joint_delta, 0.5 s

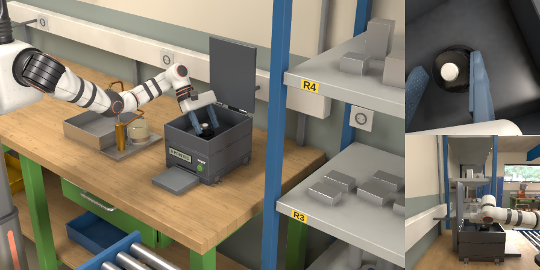R joints 46 4 52 -32 -101 -89, 513 -367 147, -10 -56 -82, -98 18 0, 64. Torso joints 883. Camera -759 -1501 1018, 66 59 -46, 66 -75 -1

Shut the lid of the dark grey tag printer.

R497500551495460474500
